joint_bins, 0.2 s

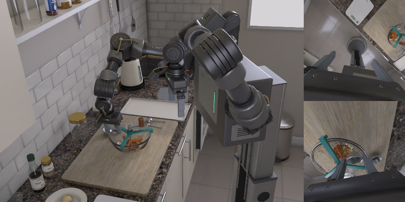R joints 105 18 -127 95 -74 16 102, 511 -257 140, -15 -25 -96, 86 -50 0, 48. L joints 146 26 -90 132 -68 53 -153, 302 139 464, 0 0 -100, 0 -100 0, 110. Torso joints 876. Base. Camera 578 1158 1063, -16 -86 -48, -98 21 -5

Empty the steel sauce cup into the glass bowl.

132 108 114 113 129 159 157 89 128 129 128 129 128 128 129 255 128 128 128 128
